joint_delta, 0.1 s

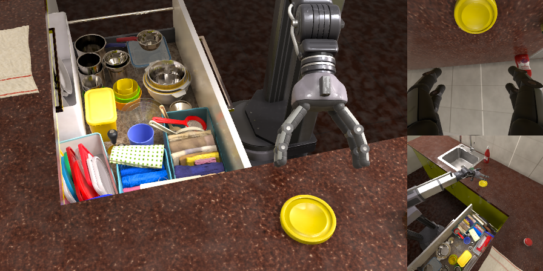R joints -75 143 114 0 -32 -90, 296 911 1067, 22 81 -54, -97 26 0, 123, tips 18 -70 146, 18 70 147, -18 70 147, -18 -70 147. Torso joints 870. Camera 634 1370 1726, -18 -64 -75, -97 25 1

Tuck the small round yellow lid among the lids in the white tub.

R500500500500500500501t500500500i500500500m500500500r500500500 T472
